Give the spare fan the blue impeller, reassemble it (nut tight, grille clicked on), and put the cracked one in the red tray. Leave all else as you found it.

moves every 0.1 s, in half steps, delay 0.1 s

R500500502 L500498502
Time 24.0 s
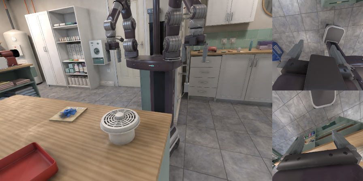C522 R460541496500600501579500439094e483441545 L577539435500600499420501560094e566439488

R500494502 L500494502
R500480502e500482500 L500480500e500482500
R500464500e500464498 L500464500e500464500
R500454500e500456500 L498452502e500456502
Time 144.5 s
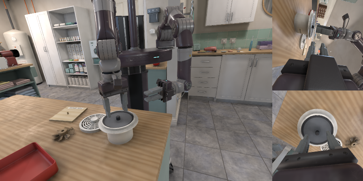C522 R477569365500600500414500448058e472458407 L508565387413502451498400499021e558497430

R446480541
R429488555
R419496562
R416502564
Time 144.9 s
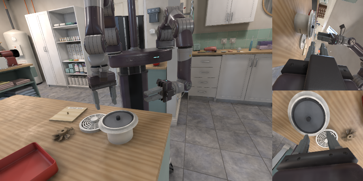C522 R464566374501600500414501448058e465451413 L508565387413502451498400499021e558497430

R424514559500500503500
R435524551
R452536536
R470542524
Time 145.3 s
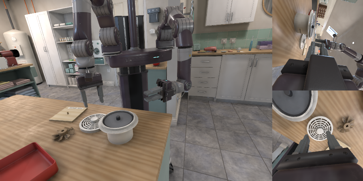C522 R450569385501600499414500448058e455449417 L508565387413502451498400499021e558497430

R485536513
R495524506
R499512506
hold
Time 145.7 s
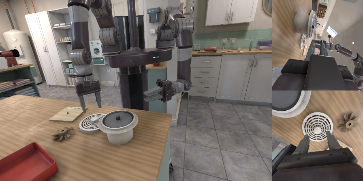C522 R445577388500600500414500448058e451454414 L508565387413503451498400499021e558497430

hold
R501498502
hold
R501506502
R502518503
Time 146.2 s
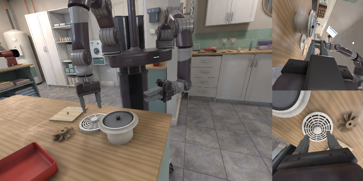C522 R445577388500600500414500448058e451455414 L508565387413502451498400499021e558497430

R502532503
R501544502
R500544503
R498536501
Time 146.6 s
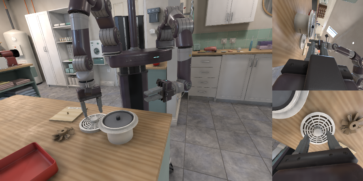C522 R446584388500600500414500448058e450461410 L508565387413503451498400499021e558497430

R501526502
R502518503
R502512503
R501508502
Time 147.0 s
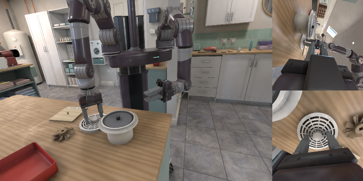C522 R445591388500600500414500448058e450467408 L508565387413503451498400499021e558497430

hold
hold
R500498503500500500460
R500498503500500500460
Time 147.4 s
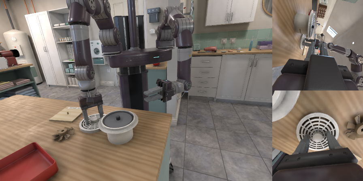C522 R445592388500600500414500448058e450468407 L508565387413503451498400499021e558497430

R501498502500500500462
hold
hold
hold
R502488503
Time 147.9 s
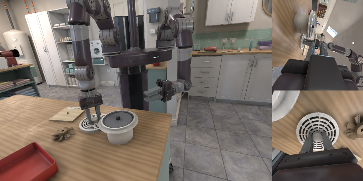C522 R445593388500600500414500448033e450468407 L508565387413502451498400499021e558497430

R502474503
R501454502
R501436502
R501416502
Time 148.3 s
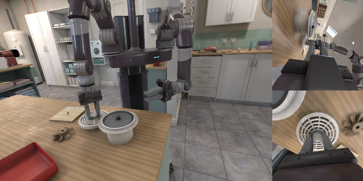C522 R446585388500600500414500448033e450463409 L508565387413502451498400499021e558497430

R503400500
R504392499
R506394498
R509408496
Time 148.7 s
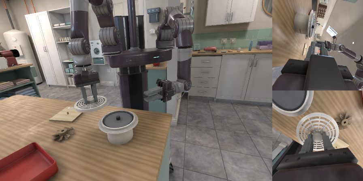C522 R446564388500600499414499448033e453447419 L508565387413502451498400499021e558497430

R513424494
R516448491
R521470488
R533486477
